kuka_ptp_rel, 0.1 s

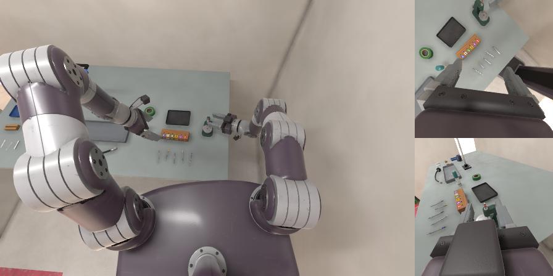R joints 11 92 15 62 -73 -71 10, 550 -78 922, 50 82 -26, 86 -52 1, 50. L joints 15 19 41 100 58 30 44, 423 185 1089, 17 -40 -90, -92 -39 0, 94. Torso joints 907. Camera 8 -5 1764, 46 -4 -89, -8 -100 0

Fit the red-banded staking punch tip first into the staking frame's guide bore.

R: PTP_REL {A1 1.29, A2 -3.94, A3 1.46, A4 3.78, A5 -0.89, A6 -0.52, A7 -1.27}
